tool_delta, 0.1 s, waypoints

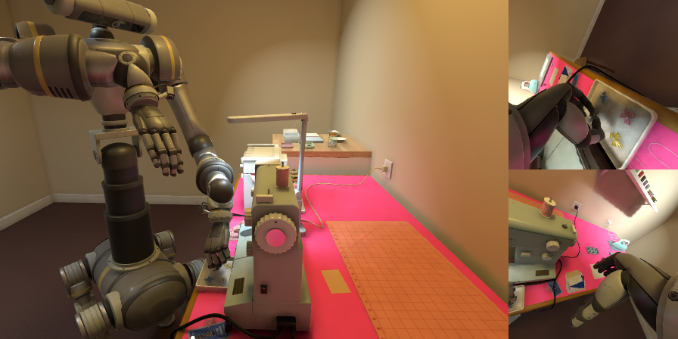R -173 144 524, 0 100 0, 66 0 -75, 81, tips 13 -10 103, 18 89 104, 3 90 105, -11 90 102, -24 88 86. L -92 464 644, 27 96 -2, 32 -7 95, 6, tips 15 -25 90, 15 -51 91, 5 -36 57, -8 -35 50, -18 -34 46. Camera 1246, 0 29 96, 100 1 0

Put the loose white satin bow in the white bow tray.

R500500500500500500500 L503499516499500500497t500498499i500503499r500501500l501501501
